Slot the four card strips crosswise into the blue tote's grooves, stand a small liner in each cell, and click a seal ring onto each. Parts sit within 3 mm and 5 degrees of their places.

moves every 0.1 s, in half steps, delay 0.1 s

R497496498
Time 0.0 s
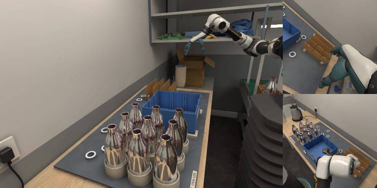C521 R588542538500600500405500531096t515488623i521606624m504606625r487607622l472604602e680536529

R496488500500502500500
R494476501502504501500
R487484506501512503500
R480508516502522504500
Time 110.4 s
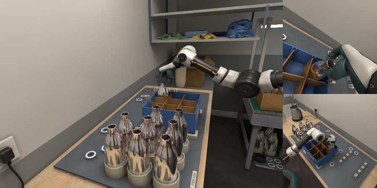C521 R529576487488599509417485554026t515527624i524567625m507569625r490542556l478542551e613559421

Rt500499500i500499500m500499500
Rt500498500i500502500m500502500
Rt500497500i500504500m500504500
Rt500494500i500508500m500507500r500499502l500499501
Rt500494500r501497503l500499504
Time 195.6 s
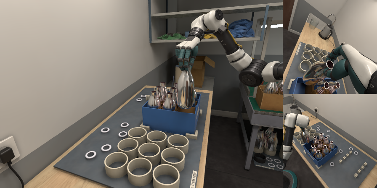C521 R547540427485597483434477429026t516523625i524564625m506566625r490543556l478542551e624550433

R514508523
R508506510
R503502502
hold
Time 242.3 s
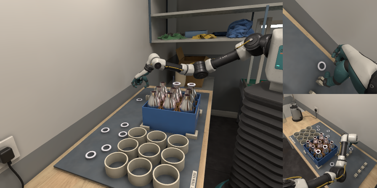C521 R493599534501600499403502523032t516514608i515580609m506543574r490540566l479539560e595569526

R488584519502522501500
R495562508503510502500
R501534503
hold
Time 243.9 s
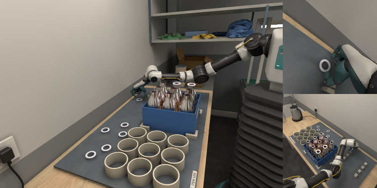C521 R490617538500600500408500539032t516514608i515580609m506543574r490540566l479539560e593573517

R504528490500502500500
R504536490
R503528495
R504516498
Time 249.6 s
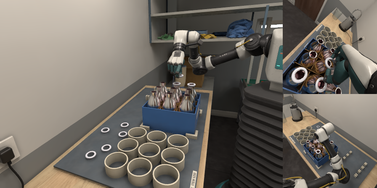C521 R548561463500600500464500407020t516522606i517572607m506543572r490540564l479539558e596563533

R551508442500464500500
R537522460499474497500
R521522478499486497500
R510512492
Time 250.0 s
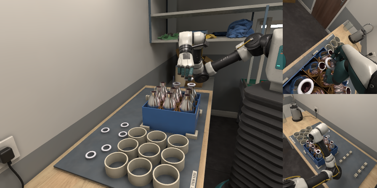C521 R557564454500600500485500401020t516522606i517572607m506543572r490540564l479539558e594572520

hold
hold
hold
R502498497
hold
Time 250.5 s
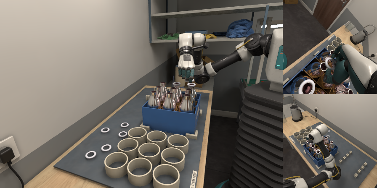C521 R557565453501600500486500401020t516522606i517572607m506543572r490540564l479539558e594574519

R502506497501500503500
R503520499
R503534499
R502542501
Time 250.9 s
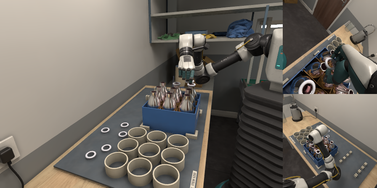C521 R557567453500600500486500401020t516522606i517572607m506543572r490540564l479539558e595575519

R501540498
R501530498
R502518497
hold
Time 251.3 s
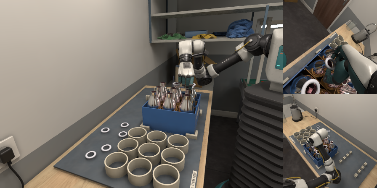C521 R557575454500600500486500401020t516522606i517572607m506543572r490540564l479539558e599578521

hold
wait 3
R502498497
hold
hold
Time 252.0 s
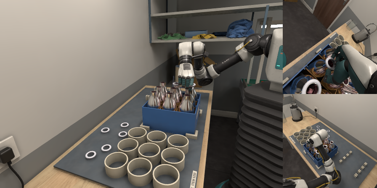C521 R557576453500600500486500401020t516522606i517572607m506543572r490540564l479539558e600579521

R501498498
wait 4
Rt500499500i500501500
Rt500496500i500503500
Rt499496500i499504500
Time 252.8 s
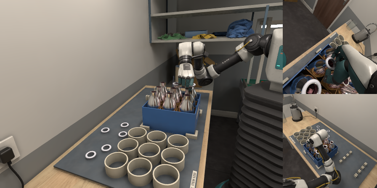C521 R557576453500600500486500401021t516522606i517572607m506543572r490540564l479539558e600579521

Rt499496500
Rt500498500m500500501r500500501l500500501
Ri500501500
Rm500500501r500500501
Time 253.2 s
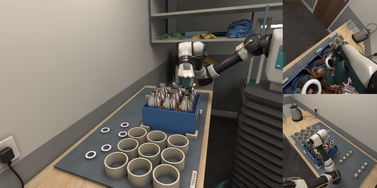C521 R557576453500600500486500401027t516518606i516576607m506543573r490540565l479539559e600579521

Rt500499500m500500501r500500501
hold
Rl500500501
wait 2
R502490497t500498500i500502500
R502484497
R502478497
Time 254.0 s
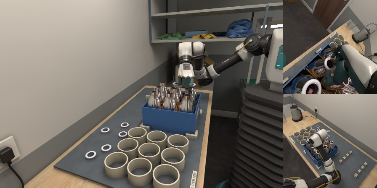C521 R557576453500600500486500401028t516517607i516577607m506543574r490540566l478539560e600579521

R504480498
hold
hold
R501496498
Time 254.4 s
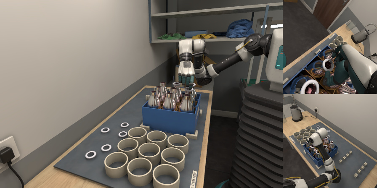C521 R557573453500600500486500401030t516516607i516578607m506543574r490540566l478539560e598577521

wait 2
R502498497t501512500i501488501
R502500497
Rt501506500i500497500
Rt500500499i500500499m500500499r500500499l501500499
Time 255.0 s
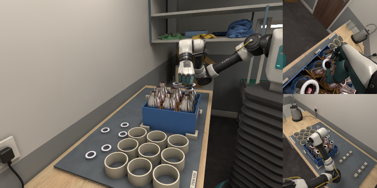C521 R557573453500600500486500401017t516524607i517569608m506543574r490540566l478539560e598577520

Rt500497500i500497500m500500501r500500501l501500500
Rt500500499m500500501r500500501
Rt501503500
R504498498t500503499i500498499m500500499r500500499
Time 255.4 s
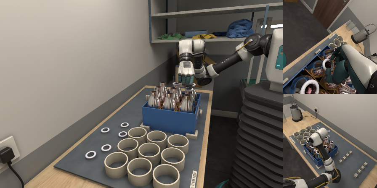C521 R557573453500600500486500401016t517524607i517567608m506543574r490540566l479539560e598578520

R504500498t500503500i500500499m500501500
R501502498t500500499i500498499
R501506498t500501500i500501500
R501510498i500498500m500500499l500500499
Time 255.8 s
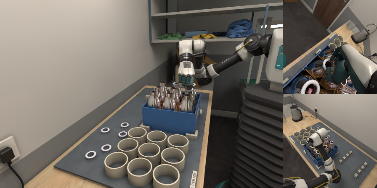C521 R557574453500600500486500401012t517527606i517566607m506544574r490540566l479539560e599578520

R501514498i500501501m500499500l500499500
R498520499
R498526499m500500501r500500501
R497530501t501499502
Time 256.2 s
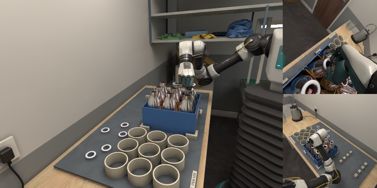C521 R557575453499600500486499401010t517529605i518564606m506543574r490540566l479539560e600578521

R497528501i499502503l500501500
R495500497500500500500t501498503i499503503
Rt501500502i500500502m500500499r500500499l500500499
Rt501503500i500497500m500500497r500500497l500500497
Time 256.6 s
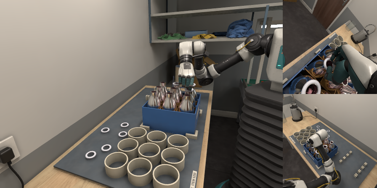C521 R557575453499600499486499401010t517530604i518565606m506543575r490540566l479539560e600578521

R502504497t501505499i501495499l501500497
Ri501495499m500500497r500500497
Rm500500497r500500497l501501497
Rt500500501i500500501m500500497r500500497
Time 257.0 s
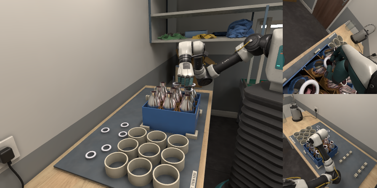C521 R556575453498600499486499401004t518533604i518562606m506543571r490540563l479539557e600579521

R502498497t499497501i499502501m500500497r500500497
R504492498501500498500t500496502i499503502m500500497r500501498l500501498
R507484497502500497500m500501498
R507478497t500497502i500503502m500500503r500501503l500499503
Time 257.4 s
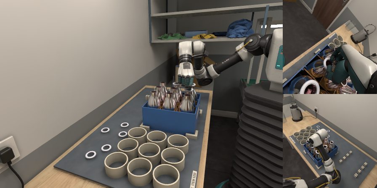C521 R556575453499600499486499401006t518532605i518562606m506544568r490540560l479540554e599578521

R505480496t500497501i500503501m500499507r500500504l500499503
R504486498m500500506
Rm500500504r500500502l500500502
Rr500500502
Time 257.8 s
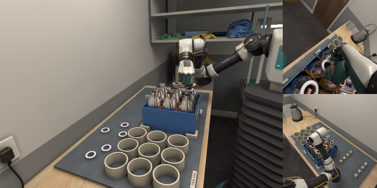C521 R557572453500600500486500401011t518528606i518566608m506543573r490540563l478540556e598577520

Rr500500502l500500502
R502498497r500500502
Rl500500501
R501494498
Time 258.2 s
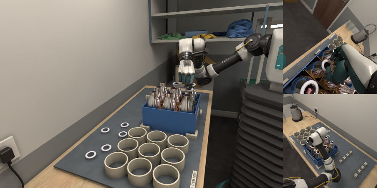C521 R557572453500600500486500401011t518528606i518566608m506543574r490540565l478540558e598577520

R498478503
R492460512500498500500l501499501
R479444534498498499500
R463438555496496500500
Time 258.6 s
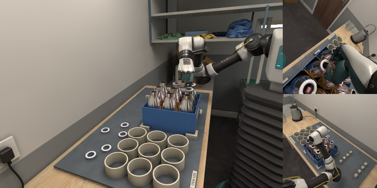C521 R556569454500600500486500401011t518528606i518566608m506543574r490540566l478539559e596575521

R451440573493496500500
R447444580493494500500
R446448582493494500500
R445454579493496500500
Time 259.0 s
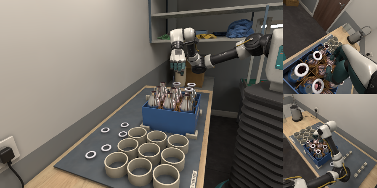C521 R548558467500600496489496401011t518528606i518566608m506543574r490540566l479539560e595558534

R448466574494496501500
R456480562496496500500
R470502543
R485516524
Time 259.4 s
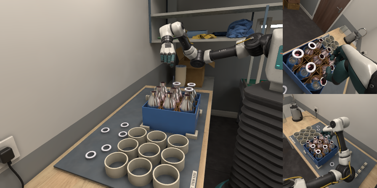C521 R537551481501600492492492401011t518528606i518566608m506543574r490540566l479539560e594550538

R496516510
R502506501500500500500
hold
hold
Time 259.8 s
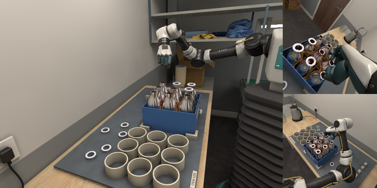C521 R535554484501600491493491401011t518528606i518566608m506543574r490540566l479539560e595550539

hold
B501502498
B505507494
B510513488
B515520482
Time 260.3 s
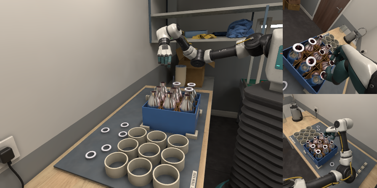C521 R535554485501600491492491401011t518528606i518566608m506543574r490540566l479539560e595550538

B519526476
B524533470
B528538465
B532542460
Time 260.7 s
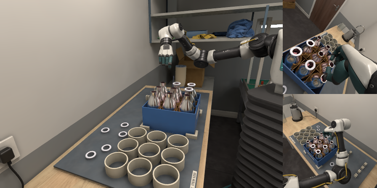C521 R536554481500600491485491401011t518528606i518566608m506543574r490540566l479539560e600550530

B535546456
B538550452
B540553450
B543555448
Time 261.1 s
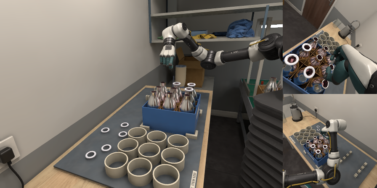C521 R538554475499600491473491404011t518528606i518566608m506543574r490540566l479539560e607550516

B544557446
B544557446
B544557445
B544556447
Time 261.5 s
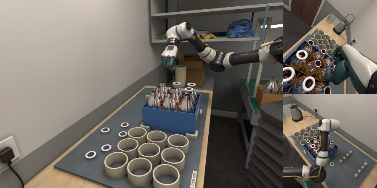C521 R538554467498600491458491410011t518528606i518566608m506543574r490540566l479539560e613550497

B543555448
B540552450
B537549453
B535546456
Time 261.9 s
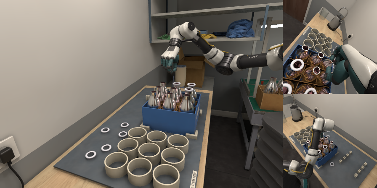C521 R536554460497600492445491417011t518528606i518566608m506543574r490540566l479539560e616550478

B531541461
B527536466
B523531471
B519526476
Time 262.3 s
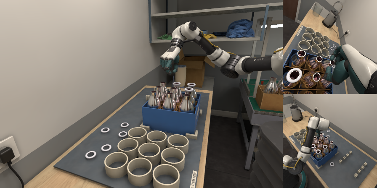C521 R535554454496600492435491424011t518528606i518566608m506543574r490540566l479539560e616550463

B514519482
B509512489
hold
R504496500
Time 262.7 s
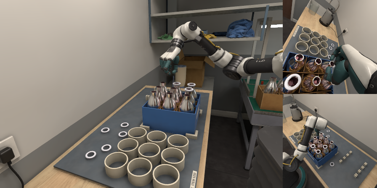C521 R534554452495600493431491428011t518528606i518566608m506543574r490540566l479539560e615550456

hold
hold
hold
hold
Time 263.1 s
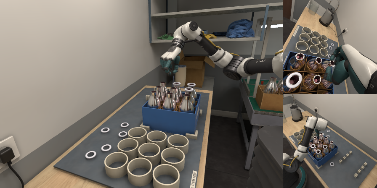C521 R535554453495600492431491428011t518528606i518566608m506543574r490540566l479539560e615550456

hold
hold
hold
R507486512500502500500t499497500i499503499
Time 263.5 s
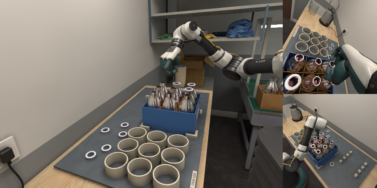C521 R534554452495600493431491428011t518528606i518566608m506543574r490540566l479539560e615550455

R513476527t498486503i498513501
R526484559501506498500
R538502586501510498500t499491501
R547518606502512497500
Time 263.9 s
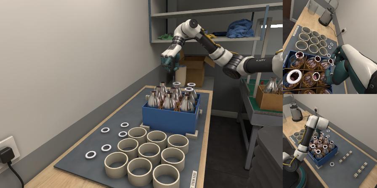C521 R536552458495600493430492429028t516517609i516577609m506543574r490540566l479539560e615548456

R549526609502512497500
R548534607504512498500
R546538603504514498500
R547544598504514498500
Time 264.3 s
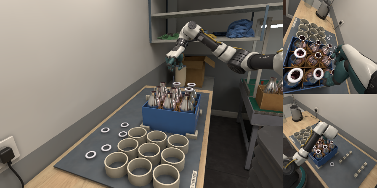C521 R545557479497600494424493435031t516515608i516579609m506543574r490540566l479539560e622543458

R547552594504514498500
R545570583504514498500
R538586567505514496500
R530604543505512496500
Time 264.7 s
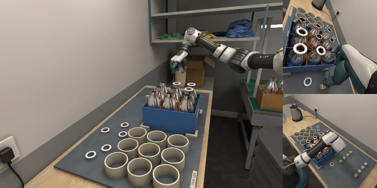C521 R554567498497600496418495443031t516515608i516579609m506543574r490540566l479539560e622542458

R519614522507510497500
R512620508507508497500
R509618501506506499500
R505620496503504499500
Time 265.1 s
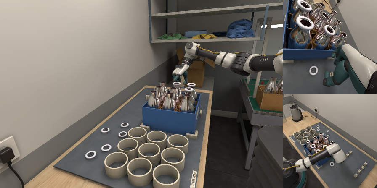C521 R558589505499600499414499449031t516515608i516579609m506543574r490540566l479539560e625547457

R504614498
R500592496501502498500
R500566496
R502534494
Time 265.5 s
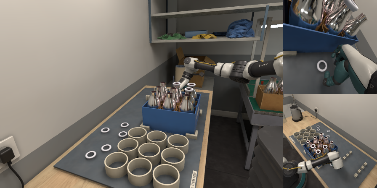C521 R559612506500600499413499451031t516515608i516579609m506543574r490540566l479539560e622556454

hold
hold
hold
hold
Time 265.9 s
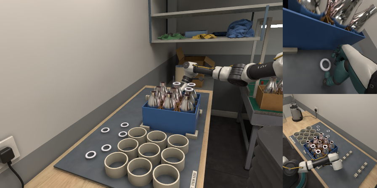C521 R559617506500600500413500451031t516515608i516579609m506543574r490540566l479539560e620558453

hold
R503494495
hold
hold
hold
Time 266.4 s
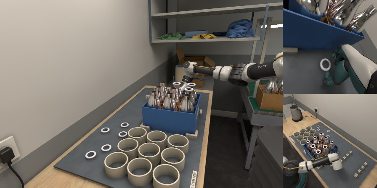C521 R559617506500600500413500451031t516515608i516579609m506543574r490540566l479539560e621558453

R501512491502500501500
R500528488
R501536487
R501530491
R502516494
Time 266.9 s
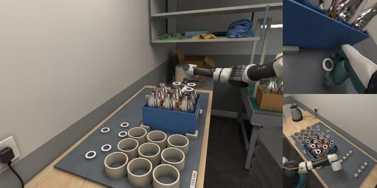C521 R559621505500600500413500451031t516515608i516579609m506543574r490540566l479539560e621560453

R500504496
hold
Rt499499501i499501501
hold
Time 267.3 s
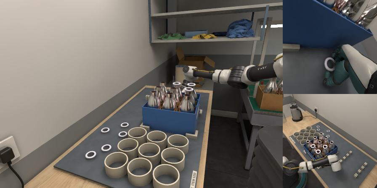C521 R559623505500600501413500451031t516515608i516579609m506543574r490540566l479539560e619561452

Rt500502499i499500500
Ri500498499m500500498r500500499l500500499
Rt500503500m500500497r500500497l500500498
Rt500502500m500500497l500500497
Rt500502499i500498499m500500497r500500497
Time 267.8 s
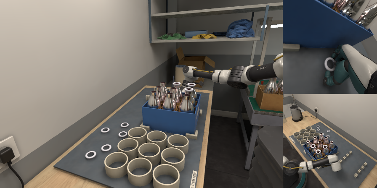C521 R559624505500600500413500451029t516517607i516577608m506543572r490540564l479539558e619561452

Rt500502499m500500497r500500498l500501498
Rt500503499i500497499r499501498
Rl500501499
Ri500498500
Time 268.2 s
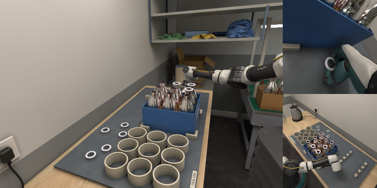C521 R559624505500600500413500451025t516519606i516575607m507543569r490541562l479540556e619561452

hold
Ri500498500r500500499
R503494495t500501500
R503488495
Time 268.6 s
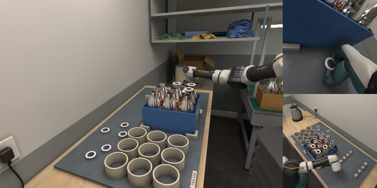C521 R559624505500600500413500451023t516520606i517573607m507543569r490541561l478540555e619561452

R502478497t501502500
R500456496t501502500i500498500
R502434494i500499500
R503408495500498500500r500500501
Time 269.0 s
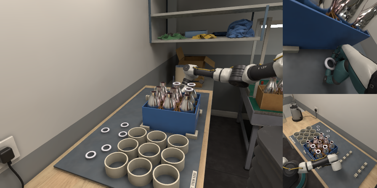C521 R559619505500600500413500451021t517521606i517572607m507543569r490541561l478540555e621560453

R502392494m500500501l501500501
R502382494500496500500m500500502r500500502
R501380491500494500500
R501378491499490502500l500499501
